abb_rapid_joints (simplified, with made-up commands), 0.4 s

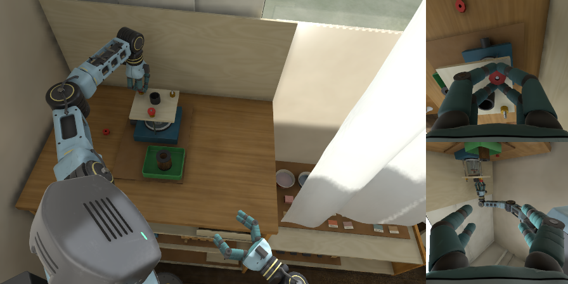R joints 47 46 -75 104 -25 48 -12, 357 38 220, -25 97 0, -97 -25 0, 80, tips 19 -48 131, 19 48 131, -19 48 131, -19 -48 131. L joints 30 88 -27 60 87 -92 -164, 356 684 203, 0 0 -100, 70 71 0, 0, tips 19 6 129, 19 -7 130, -19 -5 130, -19 7 130. Torso joints 784. Base. Camera 137 -150 1052, 33 46 -82, 86 -51 5
T_ROB_R: MoveAbsJ [46.7,45.9,-74.5,104.4,-24.8,48.3,-11.7], v10, fine, tool0;
T_ROB_R: g_MoveTo 80.0;
T_ROB_R: Set_thumb [18.6,-47.9,130.7];
T_ROB_R: Set_index [18.6,48.3,131.2];
T_ROB_R: Set_middle [-18.6,48.1,130.9];
T_ROB_R: Set_ring [-18.6,-48.2,131.2];
T_ROB_L: MoveAbsJ [30.4,88.3,-27.2,60.1,87.0,-92.0,-163.7], v10, fine, tool0;
T_ROB_L: g_MoveTo 0.0;
T_ROB_L: Set_thumb [19.4,5.6,129.1];
T_ROB_L: Set_index [18.6,-7.0,129.7];
T_ROB_L: Set_middle [-18.6,-5.2,129.7];
T_ROB_L: Set_ring [-18.6,7.1,130.2];
Set_torso [783.5];
Set_base [0.0,0.0,0.0];

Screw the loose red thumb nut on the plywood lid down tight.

T_ROB_R: MoveAbsJ [46.7,45.8,-74.6,104.4,-24.8,48.2,-11.7], v10, fine, tool0;
T_ROB_R: Set_thumb [18.6,-48.3,130.6];
T_ROB_R: Set_index [18.6,48.6,131.1];
T_ROB_R: Set_middle [-18.6,48.4,130.9];
T_ROB_R: Set_ring [-18.6,-48.8,131.1];
T_ROB_L: MoveAbsJ [30.5,87.8,-26.5,59.7,86.4,-92.6,-127.4], v10, fine, tool0;
T_ROB_L: g_MoveTo 19.8;
T_ROB_L: Set_thumb [18.0,18.3,130.7];
T_ROB_L: Set_index [18.6,-17.7,131.3];
T_ROB_L: Set_middle [-18.6,-18.6,130.9];
T_ROB_L: Set_ring [-18.6,17.5,131.6];
